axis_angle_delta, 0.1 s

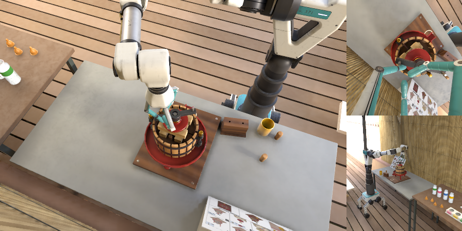R 519 -385 319, 0 0 -100, -25 97 0, 9, tips 0 1 200, 14 8 146, -14 8 146. Base. Camera 885 -205 1091, -45 -17 -88, -32 95 -2

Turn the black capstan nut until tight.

position: 0.0 0.1 0.0; rotation: -0.98 0.13 0.13 0.3; gripper: 0.8; thumb: 0.0 -0.1 0.0; index: 0.0 0.0 0.1; middle: 0.0 0.0 0.0
base: 0.0 0.0 0.0
